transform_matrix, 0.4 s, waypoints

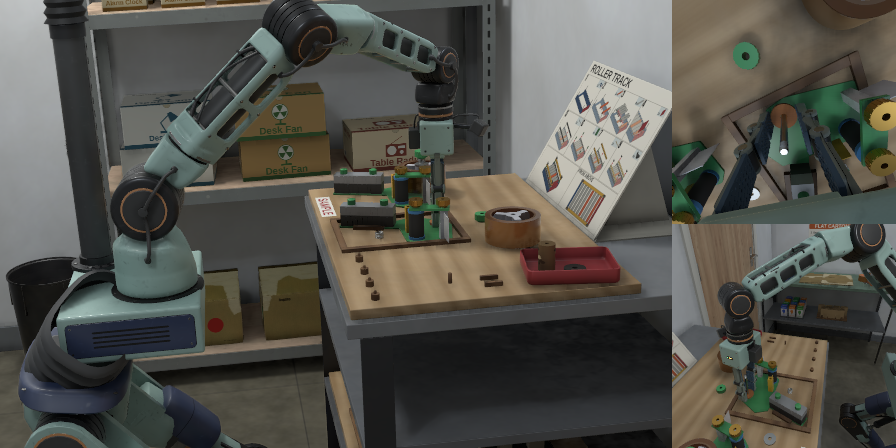R 546 218 44, 1 0 -100, -20 -98 0, 34. Base. Camera 160 -1558 614, 10 95 -31, 99 -12 -5
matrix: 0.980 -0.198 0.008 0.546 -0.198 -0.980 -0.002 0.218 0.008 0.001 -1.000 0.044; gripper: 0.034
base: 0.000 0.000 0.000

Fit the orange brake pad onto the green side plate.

matrix: 0.980 -0.198 -0.001 0.546 -0.198 -0.980 0.000 0.218 0.000 0.000 -1.000 0.042; gripper: 0.049
